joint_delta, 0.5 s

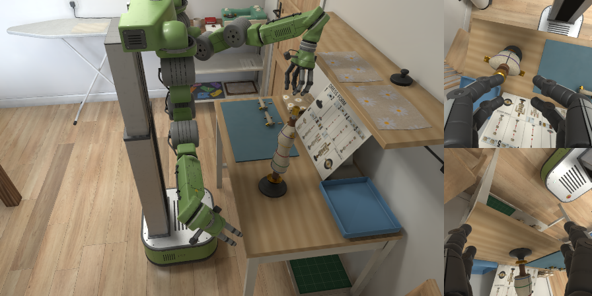R joints 89 -6 84 12 145 145 -92, 178 -568 121, 36 37 -86, -64 76 6, 126, tips 18 -74 147, 18 74 147, -18 74 147, -18 -74 147. L joints -35 70 38 7 87 -158 32, 522 -198 421, -21 -20 -96, -20 97 -16, 40, tips 18 28 147, 18 -28 147, -18 -29 147, -18 28 147. Torso joints 754. Base. Camera 84 -1189 1049, 12 74 -67, 99 -15 1

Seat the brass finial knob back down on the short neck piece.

R500498502500499501499500i500500500m500500500r500500500 L476640232602426587436500t500500500i500500500m500500500r500500500 B500500500
